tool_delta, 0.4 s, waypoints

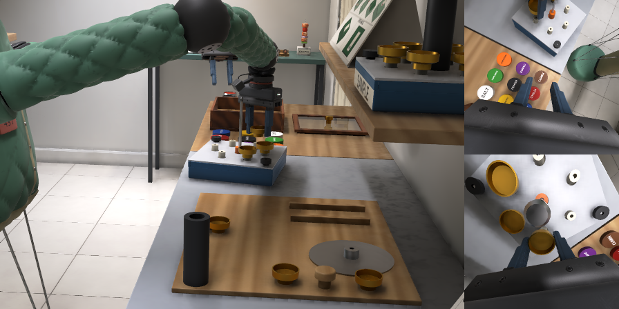R 86 444 1816, 0 100 -1, -82 1 57, 47. L -19 349 2046, 9 88 -47, -98 -1 -19, 37. Base. Camera 547, 1 27 96, 100 -3 0

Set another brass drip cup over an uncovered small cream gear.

R500505508499498498489 L500499501 B500500500
